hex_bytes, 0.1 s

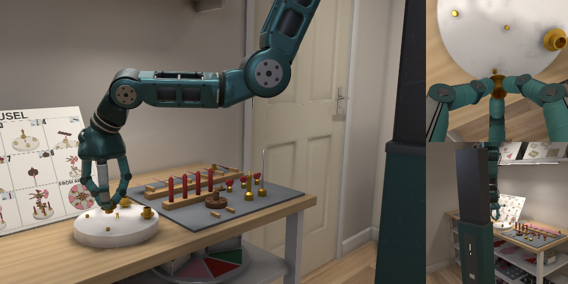R -221 265 748, 4 100 1, 95 -3 -30, 12, tips 0 -12 152, 14 8 152, -13 8 151. Base. Camera 1162, 0 18 98, 100 0 0

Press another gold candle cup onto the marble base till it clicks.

800800800800800800FFF800800800800800800800800800800800800
